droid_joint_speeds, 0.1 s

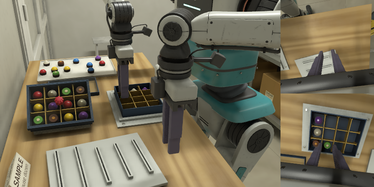R joints 101 17 -106 108 97 -75 98, 373 -25 48, 0 0 -100, 15 99 0, 37. L joints 113 72 -113 118 -85 86 -145, 385 339 87, 0 0 -100, 16 99 0, 28. Torso joints 364. Base. Camera 647 807 475, -33 -83 -45, -93 37 0

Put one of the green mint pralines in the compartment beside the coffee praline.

[0.08, 0.10, 0.08, 0.06, 0.08, -0.08, -0.04, 0.71, 0.00, 0.00, 0.00, 0.01, 0.00, 0.00, 0.01, 0.78, 0.000, 0.000, 0.000, 0.00]
